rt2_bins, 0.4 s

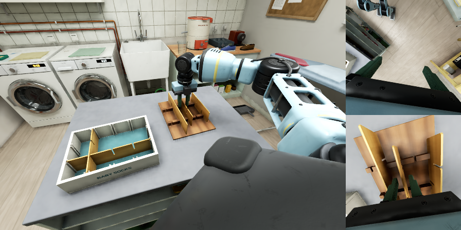R 528 -497 66, -1 0 -100, -47 -88 0, 29. L 356 384 290, 0 0 -100, 0 100 0, 110. Base. Head -46 41. Camera 184 -61 467, 52 -55 -65, -72 -69 0

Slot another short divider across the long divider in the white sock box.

0 128 128 113 128 128 128 188 128 128 128 128 128 128 0 128 128 128 128 128
